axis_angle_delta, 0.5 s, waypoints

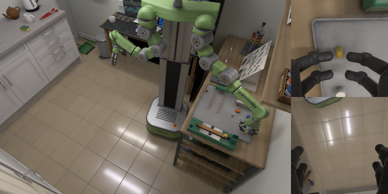R 22 -513 144, 0 0 -100, 95 -31 0, 126, tips 18 -74 147, 18 74 147, -18 74 147, -18 -74 147. L 364 676 34, 0 -1 -100, -23 -97 0, 20, tips 18 18 131, 18 -18 131, -18 -18 131, -18 18 131. Base. Camera 1246 241 1341, -57 -24 -79, -34 94 -4

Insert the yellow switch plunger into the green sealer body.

right position: 0.0 0.0 0.0; ring: 0.0 0.0 0.0
left position: 0.0 0.0 -0.3; rotation: 0.70 -0.70 0.17 0.1; gripper: 1.0; thumb: 0.0 -0.5 0.0; index: 0.0 0.5 0.0; middle: 0.0 0.5 0.0; ring: 0.0 -0.5 0.0
base: 0.0 0.0 0.0
